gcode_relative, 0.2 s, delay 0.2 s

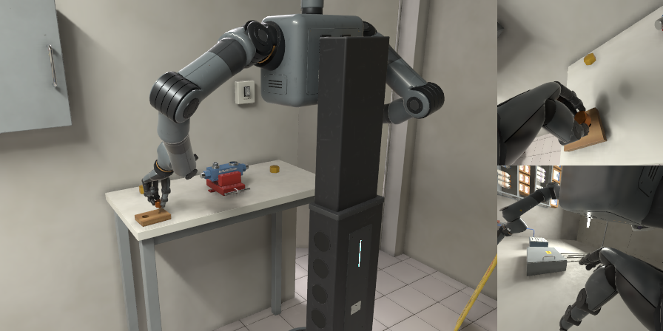R 276 -129 1229, 83 54 -12, -34 67 67, 96, tips 17 -13 122, 29 106 123, 6 107 125, -18 107 121. L 362 374 908, 0 0 -100, -98 -19 -1, 21, tips 16 -30 123, 25 -68 124, 6 -66 124, -13 -40 61. Base. Camera -834 924 1420, 76 -59 -29, -62 -79 -1

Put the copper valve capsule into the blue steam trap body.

T2 G91 G1 X10.4 Y-43.6 Z19.4 A0.0 B0.0 C0.0 S6.0
T2 M100 (thumb) 0.0 3.2 1.1
T2 M100 (index) 0.0 -1.9 0.0
T2 M100 (middle) 0.0 -1.9 0.1
T2 M100 (ring) 0.0 -1.0 -0.9
